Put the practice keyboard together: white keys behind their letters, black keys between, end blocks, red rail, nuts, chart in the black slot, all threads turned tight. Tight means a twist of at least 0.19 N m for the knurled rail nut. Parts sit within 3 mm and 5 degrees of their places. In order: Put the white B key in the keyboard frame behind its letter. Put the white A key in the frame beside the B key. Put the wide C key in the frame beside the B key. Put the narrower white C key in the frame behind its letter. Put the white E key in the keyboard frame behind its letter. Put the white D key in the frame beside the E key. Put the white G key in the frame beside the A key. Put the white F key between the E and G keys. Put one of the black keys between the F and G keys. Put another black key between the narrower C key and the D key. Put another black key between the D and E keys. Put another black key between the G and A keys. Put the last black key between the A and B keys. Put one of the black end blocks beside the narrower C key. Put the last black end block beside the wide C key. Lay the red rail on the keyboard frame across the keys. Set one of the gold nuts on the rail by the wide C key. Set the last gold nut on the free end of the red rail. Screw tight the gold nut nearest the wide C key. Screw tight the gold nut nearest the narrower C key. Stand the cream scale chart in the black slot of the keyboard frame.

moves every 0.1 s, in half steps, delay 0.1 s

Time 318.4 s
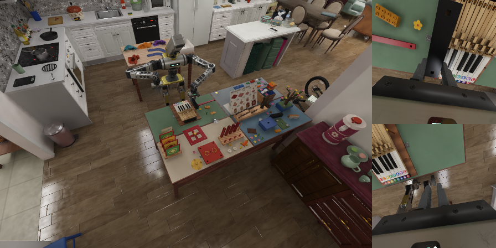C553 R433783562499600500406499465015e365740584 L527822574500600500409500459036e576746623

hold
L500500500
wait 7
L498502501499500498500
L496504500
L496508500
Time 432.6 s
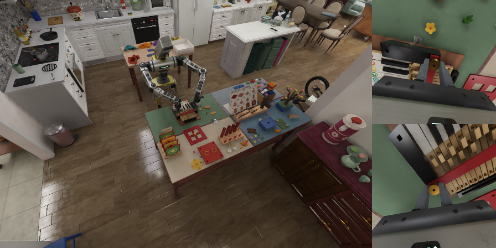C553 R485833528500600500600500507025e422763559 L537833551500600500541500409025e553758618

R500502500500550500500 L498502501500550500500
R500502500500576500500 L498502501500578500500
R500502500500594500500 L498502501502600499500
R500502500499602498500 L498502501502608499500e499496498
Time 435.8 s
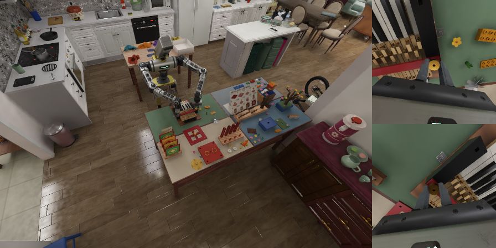C553 R485833528500600500511500599025e422764559 L537833551500600500600500497025e553758619

L498500501502500499500
hold
R500500500500494500510 L498500501502494499510
R500500500500466500500e502494499 L498500501502464499500
R500500500500436500500 L498500501502432499500e497496495
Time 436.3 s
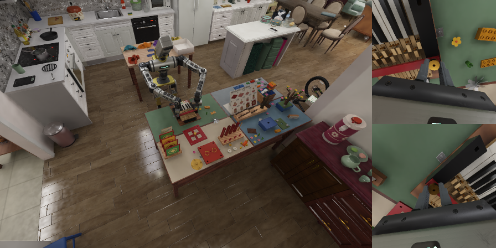C553 R485833528500600500506500600035e422763559 L536833551500600500600500501035e553758618

R500500500500412500500 L500498500500408500500
R500500500500396500500 L500500500499396498500
R500500500500390500500 L501500502499392498500e501500502
R500500500500390500500 L500500500500390500500
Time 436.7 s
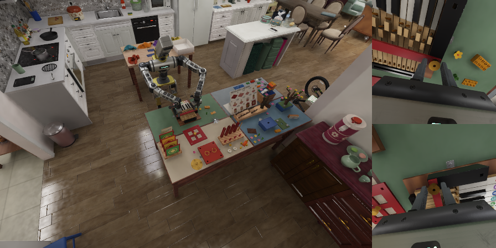C553 R485833528500600500441500580035e422763559 L536833551501600500575499566035e553758618

R498500501500390500500e499496498 L502500499498388501500e501496497
R498502501500390500500 L500500500500388500500
R500500500500390500500 L500498500500390500500
R500500500500390500500 L500500500499390498500
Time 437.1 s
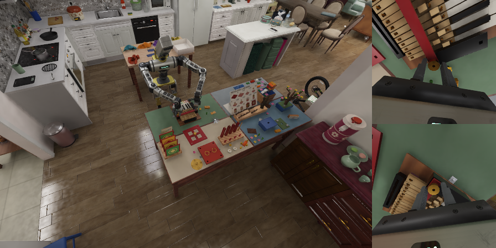C553 R485833528500600500401500510035e422763559 L536833551500600501501499600035e553758618

R500500500498390501500e502494499 L501502502499390498500e501498502
R500500500498390501500 L500500500498390501500
R502498499500388500500 L500498500498390501500
R500500500500388500500 L500500500500390500500e499498498
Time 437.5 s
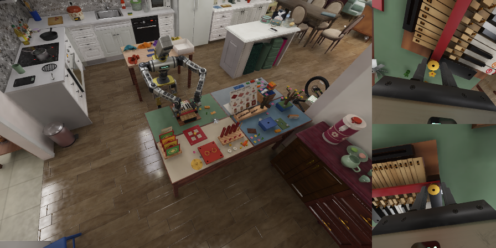C553 R485833528500600499425500433035e422763559 L536833551500600500427500568035e553758619

R500500500500390500500 L500500500500390500500
R500500500500390500500 L500500500500390500500
R500500500500390500500e502492499 L501500502500388500500
R500500500498390501500 L500500500497388499500
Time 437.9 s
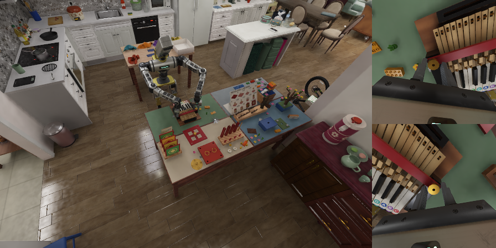C553 R485833528501600500500500400035e422762559 L536833551500600501400500492035e553758618

R500500500498390501500 L499500498497390499500e501498502
R500500500501390502500 L500500500500390500500
R500500500501390502500 L500498500500390500500
R500500500500390500500 L500500500500390500500e500498500
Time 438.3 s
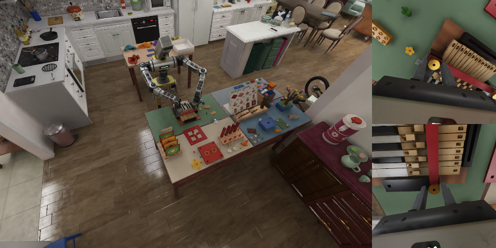C553 R485833527500600500574500432035e422762559 L536833551500600500439501421035e553758619

R500500500500390500500 L500500500498390501500
R500498500500390500500e502494499 L499500498497390499500
R500500500500388500500 L500500500500390500500
R500500500500388500500 L500500500500390500500e499498498
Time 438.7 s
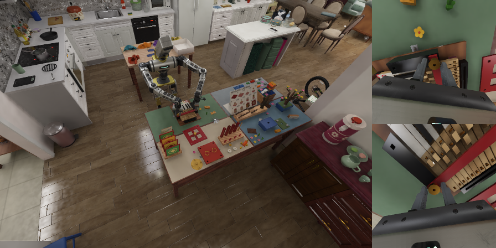C553 R485833528500600500600500509035e422762559 L536833551500600500518500402035e553758619

R500500500500390500500 L500500500499390498500
R502498499500398500500 L500500500499398498500
R500500500500436500500 L500500500498436501500
L502500499498476501500
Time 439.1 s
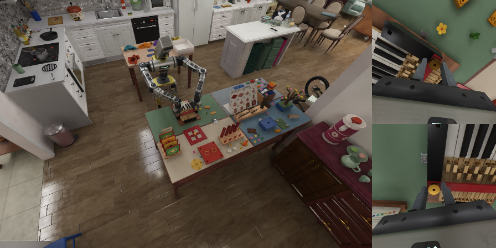C553 R485833528500600500565500576035e422763559 L536833551501600500581500441035e553759619

L500500500500496500500
R500500500500500500500
hold
R500500500500506500465 L500500500500506500465
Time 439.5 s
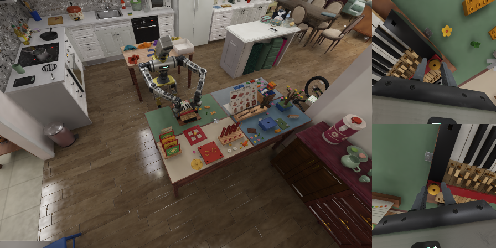C553 R485833528500600500562500578035e422763559 L536833551500600500584500445035e553759619

R500500500500534500500e500494500 L500500500500536500500
R500500500500564500500 L500500500500568500500
R500500500500588500500 L498500501501592502500e500496500
R500500500499604498500 L498500501503604501500
